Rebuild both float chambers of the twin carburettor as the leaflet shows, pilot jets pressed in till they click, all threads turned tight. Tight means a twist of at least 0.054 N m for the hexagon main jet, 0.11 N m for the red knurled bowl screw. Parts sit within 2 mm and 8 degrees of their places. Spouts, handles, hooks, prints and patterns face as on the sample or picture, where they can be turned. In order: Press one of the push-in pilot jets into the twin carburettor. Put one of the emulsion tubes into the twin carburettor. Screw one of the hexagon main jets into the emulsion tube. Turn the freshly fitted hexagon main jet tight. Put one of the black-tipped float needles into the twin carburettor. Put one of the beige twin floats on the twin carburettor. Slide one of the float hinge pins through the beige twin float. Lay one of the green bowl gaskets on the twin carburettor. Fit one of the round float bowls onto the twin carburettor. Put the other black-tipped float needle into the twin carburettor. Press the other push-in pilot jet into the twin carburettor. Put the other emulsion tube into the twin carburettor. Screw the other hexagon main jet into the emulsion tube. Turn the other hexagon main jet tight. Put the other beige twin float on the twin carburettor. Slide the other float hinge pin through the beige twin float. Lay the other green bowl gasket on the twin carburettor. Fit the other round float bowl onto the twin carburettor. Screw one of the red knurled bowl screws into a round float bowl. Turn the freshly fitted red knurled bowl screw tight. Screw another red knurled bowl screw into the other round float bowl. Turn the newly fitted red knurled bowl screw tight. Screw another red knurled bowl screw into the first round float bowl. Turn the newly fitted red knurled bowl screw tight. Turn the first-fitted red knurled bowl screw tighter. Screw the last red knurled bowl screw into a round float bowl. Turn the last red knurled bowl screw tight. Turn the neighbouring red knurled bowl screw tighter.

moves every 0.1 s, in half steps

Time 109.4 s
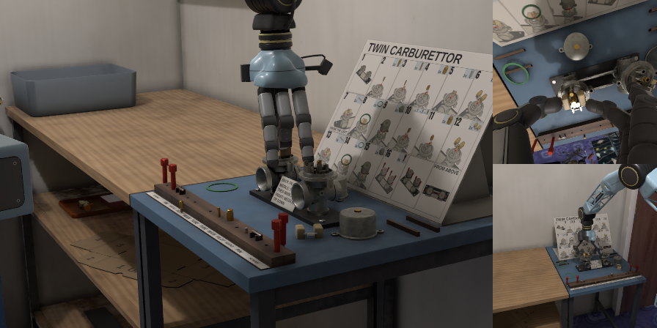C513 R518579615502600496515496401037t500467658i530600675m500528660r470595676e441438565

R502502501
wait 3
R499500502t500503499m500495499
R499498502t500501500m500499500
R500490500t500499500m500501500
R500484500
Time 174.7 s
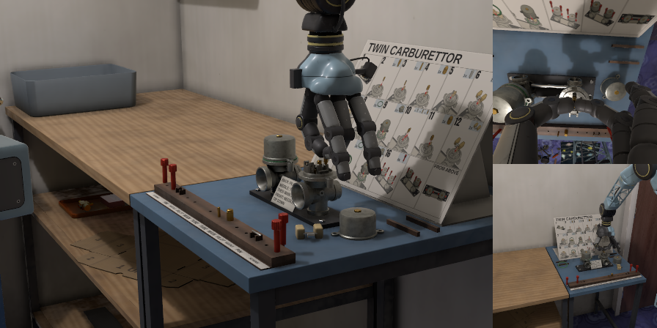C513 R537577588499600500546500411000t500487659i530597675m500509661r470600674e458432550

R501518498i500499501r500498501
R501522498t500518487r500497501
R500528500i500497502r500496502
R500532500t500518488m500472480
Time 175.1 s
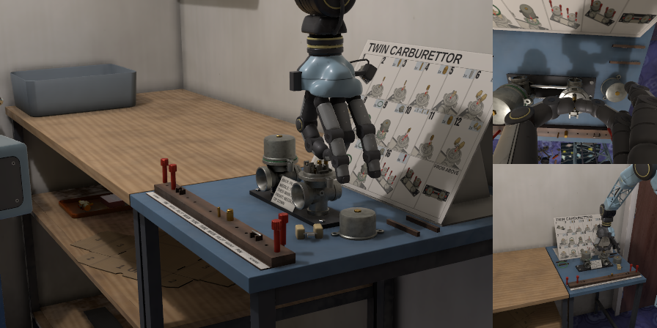C513 R537578588500600501546501411000t500487658i530596676m500510660r470598675e458432551

R500534500
hold
hold
R501532498
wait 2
R501518498
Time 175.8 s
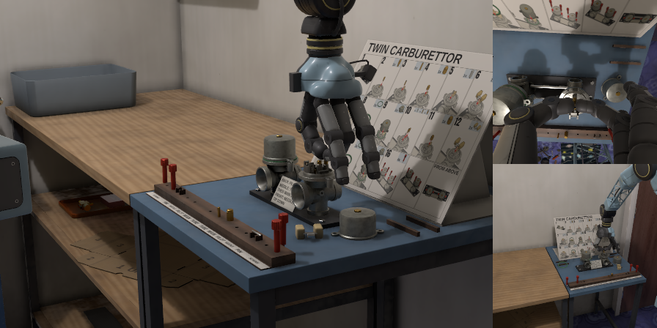C513 R537579589500600501546501411001t500487657i530595676m500511659r470596676e458432551

R501506498
R501502498
R501498498
hold
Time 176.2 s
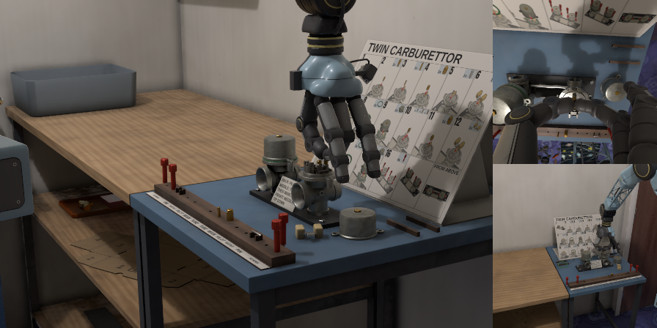C513 R537578588499600500546501411000t500487659i530595676m500510661r470596676e458432550

hold
R500500500
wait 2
R500498500t500515489i500498500m500476483r500497501
Rt500512492i500497501m500481488r500496501
R500494500t500509495i500497501m500486492
R500492500t500507496i500499500m500489494r500499500
R500492500t500506496i500501500m500491495r500501500
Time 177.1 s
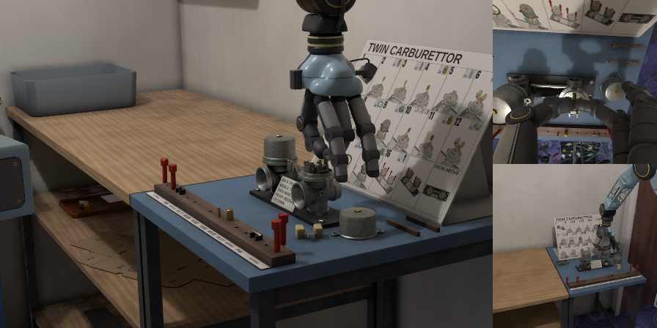C513 R537578588499600500546500411000t500487659i530592677m500509661r470592677e458432550

Rt500505496i500502499m500493495r500502499
Rt500504497i500505498m500494496r500505498
Rt500503497i500507497m500495496r500508497
Ri500510495r500510495
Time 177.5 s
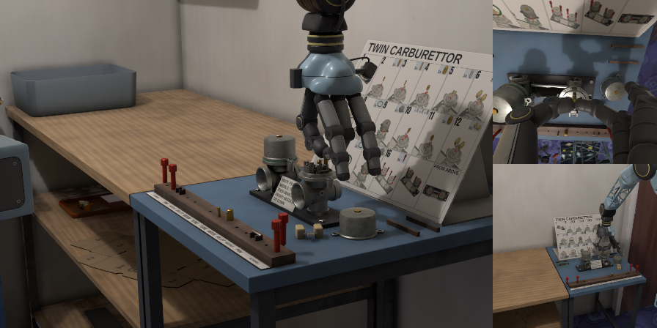C513 R537577588499600500546500411000t500487659i530598675m500510661r470599674e458432550

Rt500501499i500503499m500497498r500502499
R500496500t500500501i500495502m500500501r500494502
R500494500t500497501i500508496m500505501r500508496
R500490500t500494500i500516490m500507500r500517490
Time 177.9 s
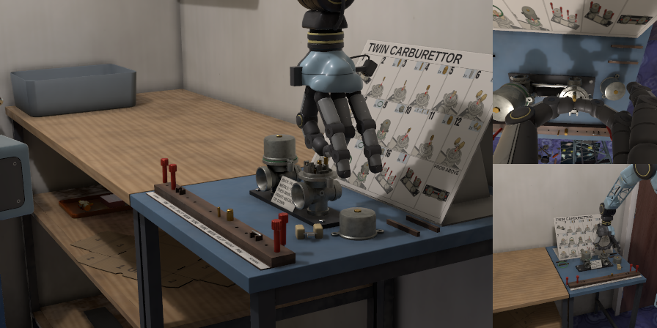C513 R537576588499600500546500411000t500487659i530600674m500509661r470599674e457431550

R501488498t500492499m500509499r500519488
Rt500494499i500513490r500514490
Ri500511491r500510492
Rr500507494
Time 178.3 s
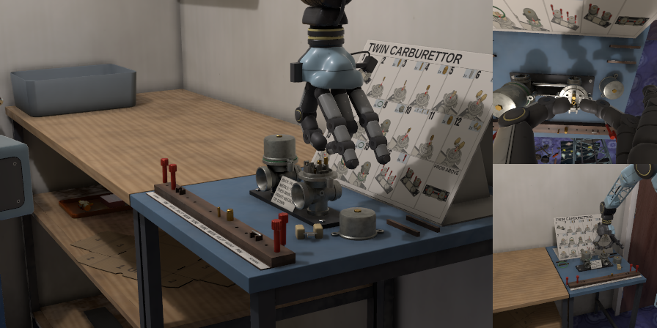C513 R537575588499600500546500411014t500480658i530619661m500518660r470621661e457430550

Ri500505496
R496500499t500501500i500503498m500499500
R486498498500504500500
R470496495500510500500
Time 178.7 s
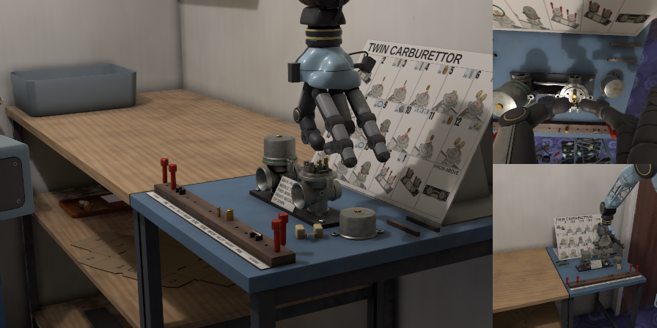C513 R535575588499600500544500410014t500480658i530625657m500518660r470624657e456430549

R439504487500520500500
R412518480500528500500
R394528476500534500500
R390534475500536500500
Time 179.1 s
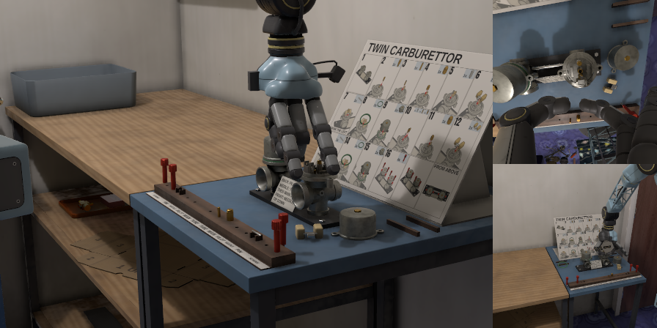C513 R518578584500600500526501403013t500481658i530625657m500517660r470624657e447425549

R390538475499536502500
R392542476499534502500
R402542479499530502500
R416542481500526500500
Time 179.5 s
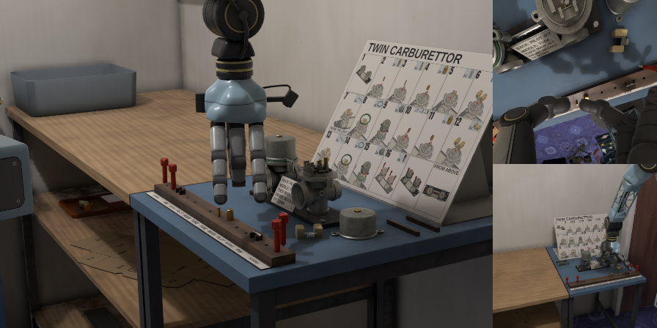C513 R499586580499600501505501400013t500481658i530625657m500517660r470624657e438422551

R441534487500518500500
R465526491499512502500
R486514498
hold
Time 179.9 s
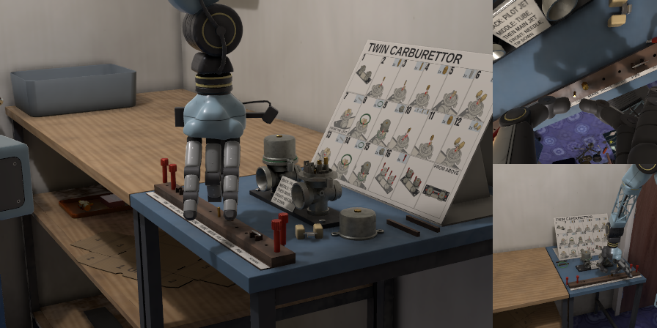C513 R491591578499600500495500400013t500481658i530625657m500517660r470624657e435423552

hold
hold
hold
R501508498
R501518496
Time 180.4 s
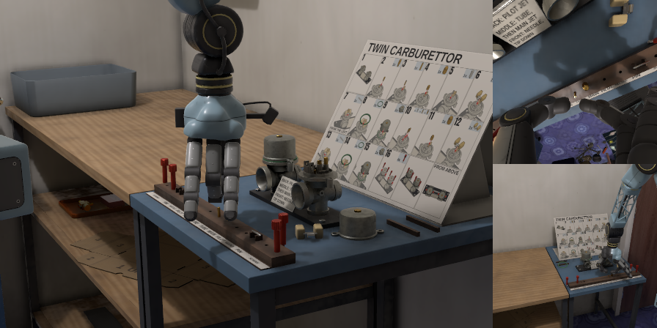C513 R491592578499600500495500400013t500481658i530625657m500517660r470624657e436423553

R501522498
R503520499
hold
R500504500
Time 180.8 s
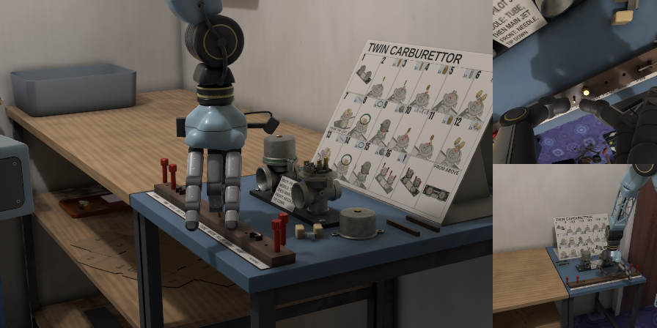C513 R491595578499600500495500400013t500481658i530625657m500517660r470624657e438425554

hold
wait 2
Rt500501500m500498500
Rt500505500m500495500
Rm500495500
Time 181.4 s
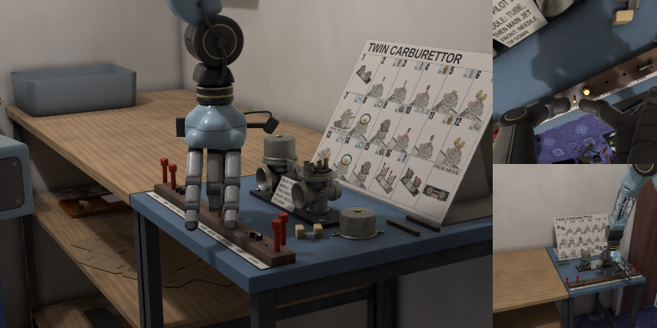C513 R491595578499600500495500400012t500481658i530625657m500516660r470624657e438425554

Rm500495500
Rt500504500m500495500
Rt500504500m500495500
Rt500504500m500495500
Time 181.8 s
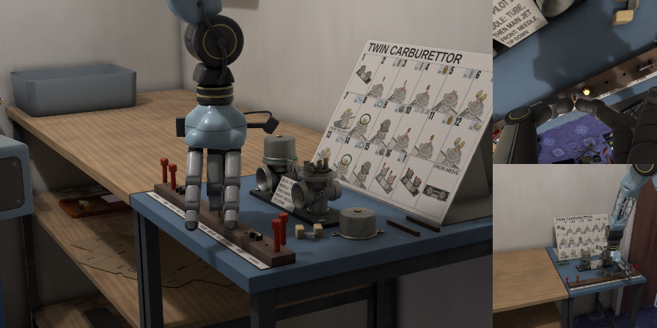C513 R491595578499600500495500400000t500487658i530625657m500510660r470624657e438425554

Rt500504500
Rt500501499i500499500m500497498r500499501
Rt500502497i500496504m500494496r500493506
Ri500493506
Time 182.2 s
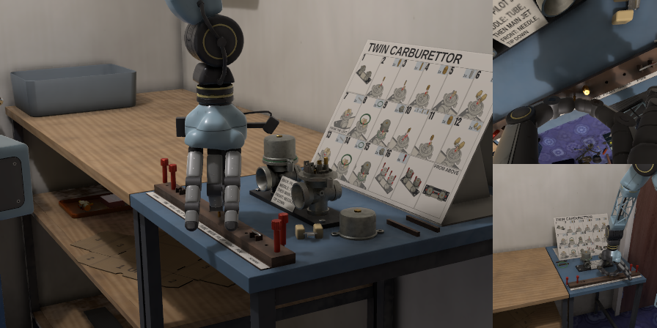C513 R491595578499600500495500400000t500488658i530623658m500508661r470623659e438425554

Rt500503498i500492506r500492506
R500496500i500492506m500494497r500492506
R500490500i500492506r500492506
R500484500i500492505r500492505
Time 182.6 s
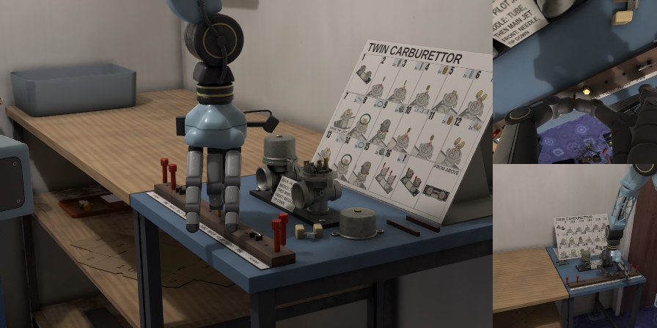C513 R491595578499600500495500400000t500487658i530615665m500508660r470614665e437425554

R501478498i500492505r500492505
R501476498i500493504r500493504
R501482498i500493504r500493504
Ri500494503r500494503
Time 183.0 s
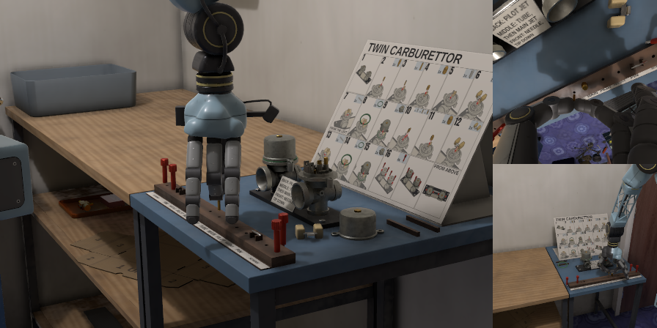C513 R491590578499600501495500400000t500487658i530605671m500508660r470604672e435422552

hold
hold
R508490502500496500500
R520476504500492500500
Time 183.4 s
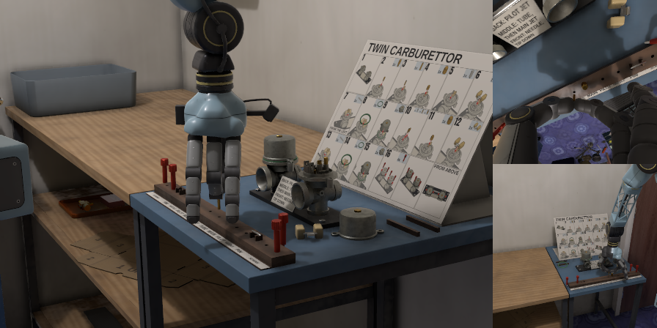C513 R491590578499600500496500400000t500487658i530600673m500508660r470600674e435422552

R545458510500484500500
R567446513500476500500
R586442519500468500500
R593444519500466500500
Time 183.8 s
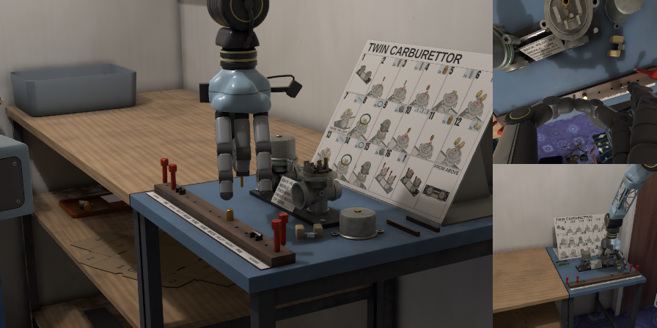C513 R503580581499600500512500401000t500487658i530600673m500508660r470600674e438420548

R596448523500464500500
R596452521501464498500
R594464520501464498500
R582478518500468500500
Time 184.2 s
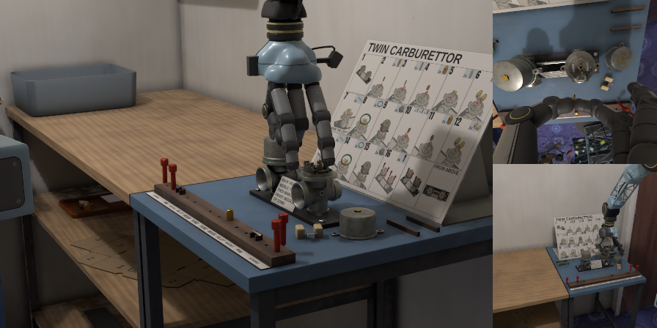C513 R522571585499600500536501407000t500487658i530600673m500508660r470600674e446422546

R558498515500478500500
R531512508501488498500
R510512501501496498500
hold
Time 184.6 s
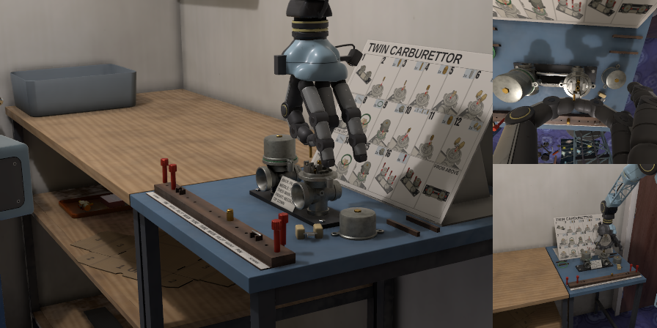C513 R530572587499600500546500411000t500487658i530600673m500508660r470600674e452426548

hold
hold
R504504493
R508508488
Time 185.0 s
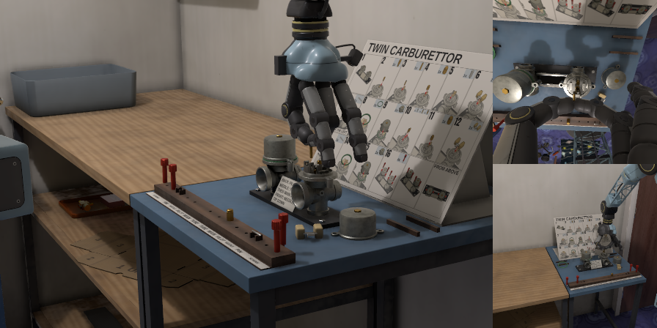C513 R530572587499600500546500411000t500487658i530600673m500508660r470600674e452426547

R508512488
R501514496
R498510499
hold
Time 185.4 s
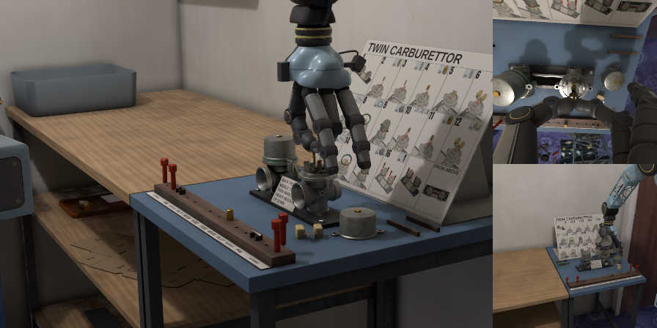C513 R531574585499600500546500411000t500487658i530600673m500508660r470600674e454427548

R500500500
R499500502
R499500504
R497500503
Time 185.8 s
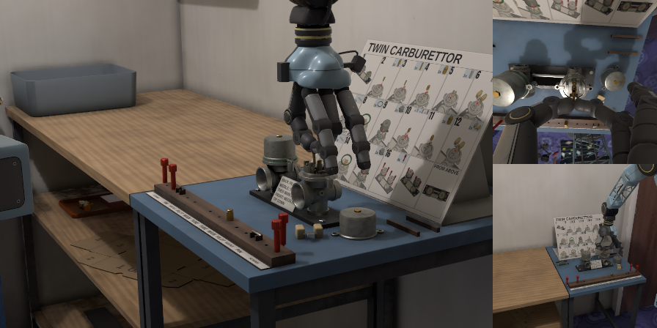C513 R531574585499600500546500411000t500487658i530600673m500508660r470600674e454427548

hold
hold
R500496500
R500492500
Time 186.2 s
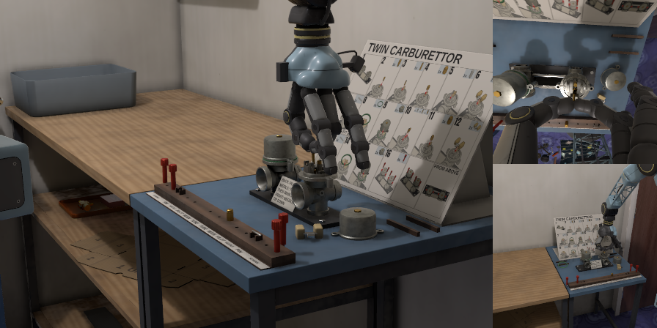C513 R531574586499600500546500411000t500487658i530600673m500508660r470600674e454427548

R498486506
R496486507
R496490507
R499496502
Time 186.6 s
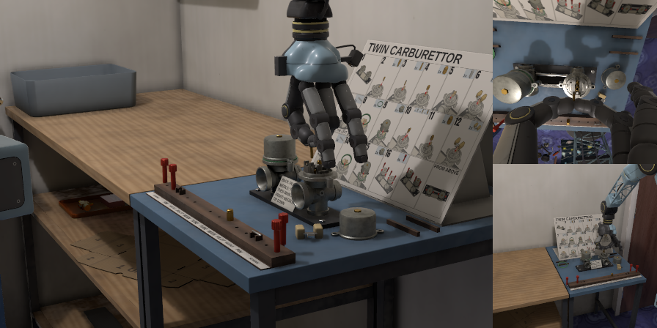C513 R530572587499600500546500411000t500487658i530600673m500508660r470600674e452426547

hold
hold
hold
R506498500
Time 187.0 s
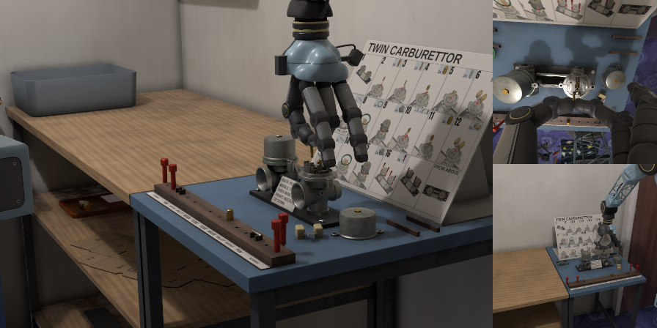C513 R531572587499600500546500411000t500487658i530600673m500508660r470600674e452426547

R513496500
R516494501
R515496500
R508500501
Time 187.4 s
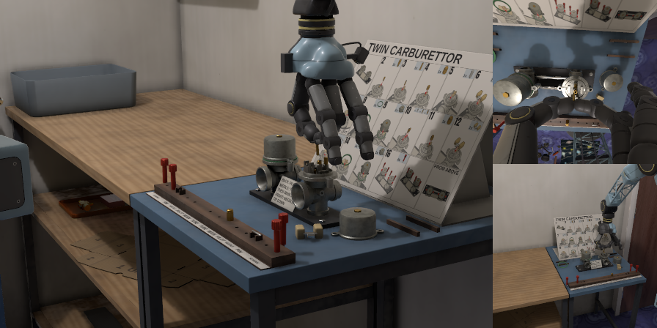C513 R533571587499600500546500411000t500487658i530600673m500508660r470600674e454427547

hold
R500500500
hold
hold
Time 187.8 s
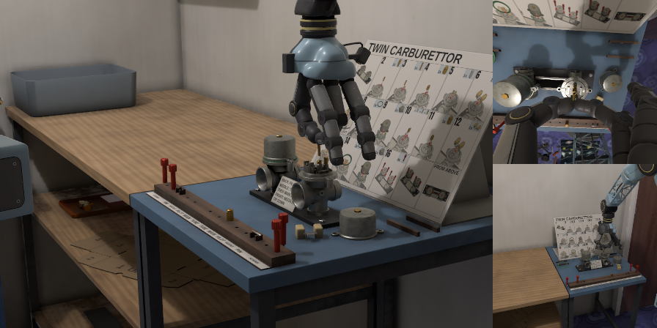C513 R534571587499600500546500411000t500487658i530600673m500508660r470600674e454427548

hold
R500504500502500501500
R503508499
R503512499502500501500
R500512500
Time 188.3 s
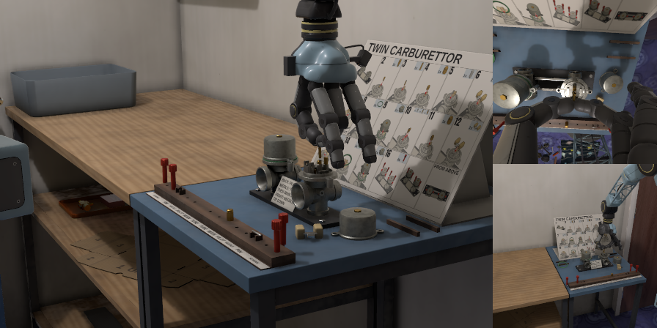C513 R534572587499600501546501411000t500487658i530600673m500508660r470600674e455427547

R498508499
hold
hold
R500502500
